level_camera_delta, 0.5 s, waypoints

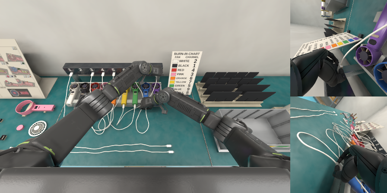R 2 647 343, -5 99 14, -100 -4 -2, 3, tips 14 28 91, 15 48 93, 6 38 52, -8 36 47, -18 35 43. L 76 553 549, 5 78 62, -100 1 7, 5, tips 17 -26 90, 16 -50 92, 6 -38 53, -9 -36 47, -18 -35 43. Base. Head 0 56. Camera 696, 0 83 56, 100 0 0

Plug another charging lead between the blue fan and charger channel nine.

R500502501500500500498t501509496i501491495m500500500r500500500l500500500 L499501508500501503495t500478487i503519487m500500501r500500500l500500500 B500500500
